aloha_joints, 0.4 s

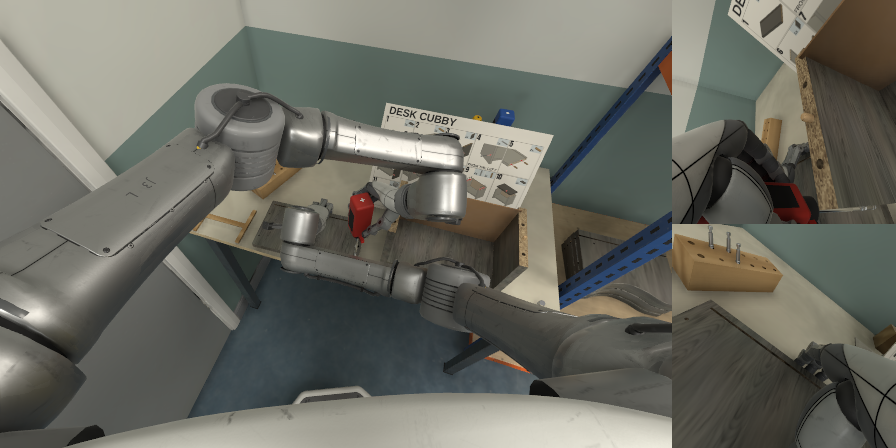R joints 34 6 -65 70 -3 -78 92, 609 17 806, -2 1 -100, 94 -35 -3, 104, tips 6 -37 116, 25 137 118, 6 136 118, -12 136 116. L joints 84 -3 -92 66 -127 101 -95, 521 -108 979, -11 51 -85, -99 -13 4, 35, tips 14 -24 134, 18 -75 135, 5 -74 135, -12 -73 131. Torso joints 888. Base. Head -5 56. Camera 124 -7 1575, 56 -5 -83, -9 -100 0
[1.471, -0.058, -1.605, 1.155, -2.222, 1.771, -1.653, 0.34, 0.014, -0.024, 0.134, 0.018, -0.075, 0.135, 0.005, -0.074, 0.135, -0.012, -0.073, 0.131, 0.592, 0.096, -1.126, 1.216, -0.056, -1.362, 1.604, 1.00, 0.006, -0.037, 0.116, 0.025, 0.137, 0.118, 0.006, 0.136, 0.118, -0.012, 0.136, 0.116, 0.888, 0.000, 0.000, 0.000, -0.089, 0.976]

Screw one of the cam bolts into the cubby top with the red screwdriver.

[1.462, -0.061, -1.621, 1.155, -2.238, 1.759, -1.644, 0.20, 0.022, -0.080, 0.105, 0.021, -0.042, 0.122, 0.006, -0.057, 0.128, -0.011, -0.065, 0.129, 0.590, 0.096, -1.132, 1.210, -0.068, -1.357, 1.613, 1.00, 0.005, -0.030, 0.121, 0.025, 0.136, 0.118, 0.006, 0.134, 0.119, -0.012, 0.135, 0.116, 0.887, 0.000, 0.000, 0.000, -0.088, 0.976]
